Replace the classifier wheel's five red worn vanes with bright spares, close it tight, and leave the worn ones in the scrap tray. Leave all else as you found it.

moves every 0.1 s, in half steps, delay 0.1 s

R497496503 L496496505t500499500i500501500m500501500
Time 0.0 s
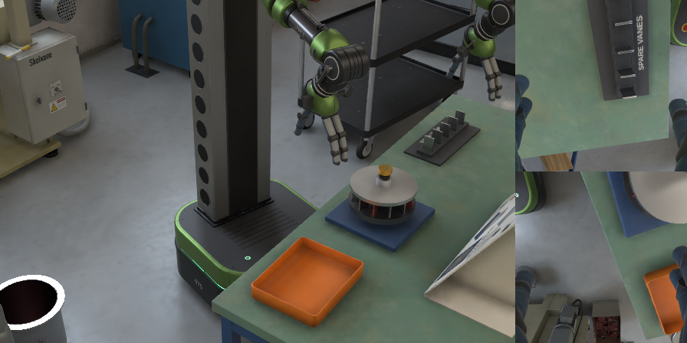C534 R535725612500600500559500419126t500425646i512574647m488574647e502640667 L640726686500600500441500581126t500575645i512426647m488426647e601632733

R495500505 L494496507500508500500t500491500i500509500m500509500
R492506508498500499500 L494494507500520500500t500488500i500512500m500512500
R486516515 L493494509500544500500t500489500i500511500m500511500
R480528521497502497500 L492494512500566500500t500489500i500511500m500511500
R472540527495502496500 L491494516498588499500t500489500i500511500m500511500
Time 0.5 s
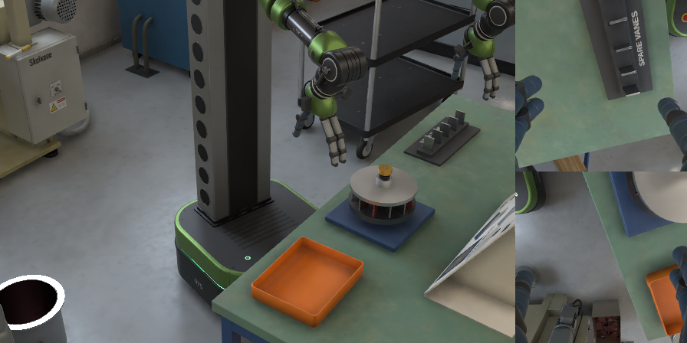C534 R534727613500600499559500419126t500425646i512574647m488574647e501641668 L640726686500600500454500589108t500563646i512438647m488438647e600633733

R462550533491504493500 L490494522500600500500t500489500i500511500m500511500
R453556543489504495500 L490494528501608498500t500489500i500511500m500511500
R446560551490504493500 L490492537501610498500t500489500i500511500m500511500
R441562563490504493500 L489492549501610498500t500489500i500511500m500511500
R437558572490504493500 L488490559501610498500t500489500i500512500m500512500
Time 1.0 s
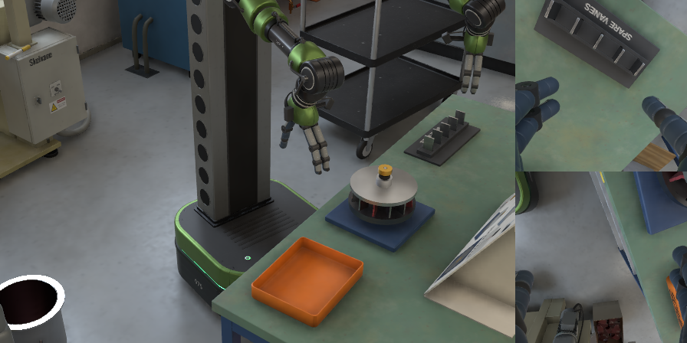C534 R525739621504600493557492418126t500425646i512574647m488574647e492655680 L638725691500600499528501596075t500547646i512454647m488454647e587651744

R434552579487504494500 L486488579501610498500t500489500i500511500m500511500
R431542583487504494500 L482484601501608498500t500491498i500507499m500507499
R432532587487504494500 L480480625501604498500t500497500i500503500m500503500
R434522588488504492500 L478478639501596498500t500491498i500507499m500507499
R439512585490504493500 L476476647501590498500t500481495i500515497m500515497
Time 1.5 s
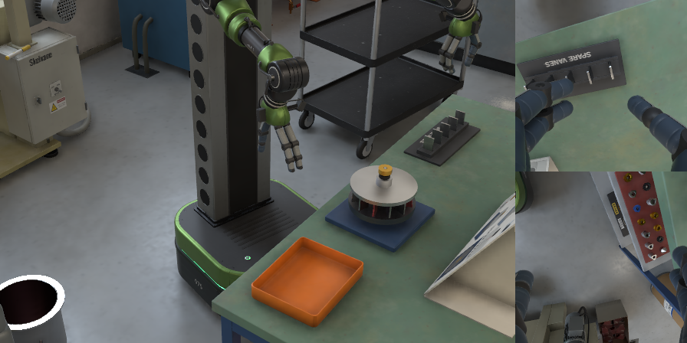C534 R510750639509598483553481418126t500425646i512574647m488574647e474671708 L634721714500600500592500540050t500534645i512467646m488467646e566671776

R443504578489504495500 L476476647500588500500t500494499i500505499m500505499
R452498568491504495500 L477478643500584500500t500506502i500496501m500496501
R461496558492504498500 L480478633500578500500
R471494544494502498500 L482482609501564498500
R479496531496502499500 L486486581501548498500
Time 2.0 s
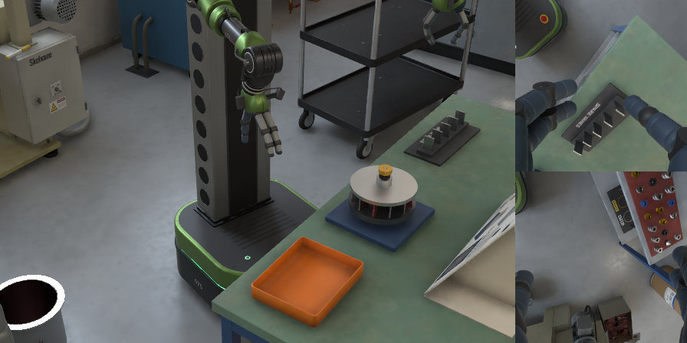C534 R500750653512597477551474418126t500425646i512574647m488574647e465673725 L630717741499600500599501486046t500532646i512468647m488468647e549674797

R487496517 L490492549501530498500
R493498509
hold
hold
hold
